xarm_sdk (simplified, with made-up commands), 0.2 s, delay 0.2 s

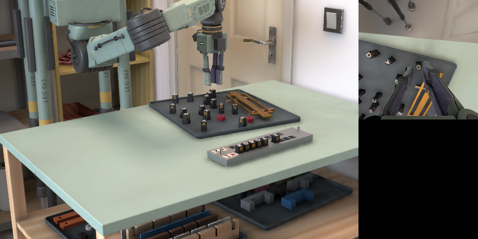R 345 354 68, 0 0 -100, -25 97 0, 23. Base. Camera 2009 -460 534, -88 37 -31, 39 92 -2
arm.set_servo_cartesian([344.9, 354.1, 67.7, 179.9, -0.1, -165.3])
arm.set_gripper_position(165)
base.move(0.0, 0.0, 0.0)

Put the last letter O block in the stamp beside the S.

arm.set_servo_cartesian([345.9, 355.6, 46.0, 179.9, -0.2, -164.3])
base.move(0.0, 0.1, 0.0)
